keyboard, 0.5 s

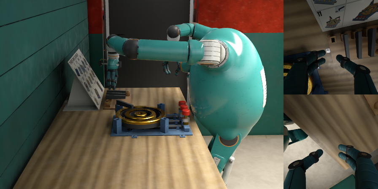R 175 474 2082, -1 100 0, -78 -1 62, 39, tips 0 -29 145, 12 27 147, -12 27 147. L -153 499 1877, -3 100 -1, 23 2 97, 27, tips 0 23 145, 12 -21 147, -12 -21 146. Base. Camera 628, 0 28 96, 100 0 0

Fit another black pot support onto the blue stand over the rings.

R> x1 L> a17 f25 w55 i1 q12 j1 x1
